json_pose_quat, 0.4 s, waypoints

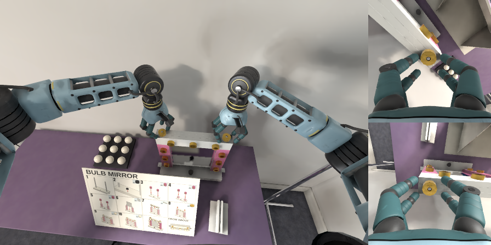R 437 -173 1061, -14 3 -99, 4 100 2, 42, tips 19 -29 131, 19 29 131, -19 32 130, -19 -30 131. L 482 78 1060, 0 0 -100, -63 78 0, 39, tips 19 27 131, 19 -28 131, -19 -27 131, -19 27 131. Base. Head -2 52. Camera 129 -4 1547, 61 -3 -79, -4 -100 0
{"right": {"position": [0.437, -0.173, 1.061], "rotation": [0.072, -0.020, -0.997, -0.011], "gripper": 0.042, "thumb": [0.019, -0.029, 0.131], "index": [0.019, 0.029, 0.131], "middle": [-0.019, 0.032, 0.130], "ring": [-0.019, -0.030, 0.131]}, "left": {"position": [0.482, 0.078, 1.060], "rotation": [0.002, -0.334, 0.943, 0.001], "gripper": 0.039, "thumb": [0.019, 0.027, 0.131], "index": [0.019, -0.028, 0.131], "middle": [-0.019, -0.027, 0.131], "ring": [-0.019, 0.027, 0.131]}, "base": [0.000, 0.000, 0.000], "head": [-0.041, 0.906]}

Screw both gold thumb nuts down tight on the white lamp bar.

{"right": {"position": [0.438, -0.172, 1.068], "rotation": [0.056, -0.012, -0.998, -0.005], "gripper": 0.025, "thumb": [0.019, -0.020, 0.129], "index": [0.019, 0.015, 0.128], "middle": [-0.019, 0.019, 0.129], "ring": [-0.019, -0.016, 0.128]}, "left": {"position": [0.481, 0.079, 1.060], "rotation": [0.000, -0.394, 0.919, -0.001], "thumb": [0.019, 0.028, 0.131]}, "base": [0.000, 0.000, -0.001]}
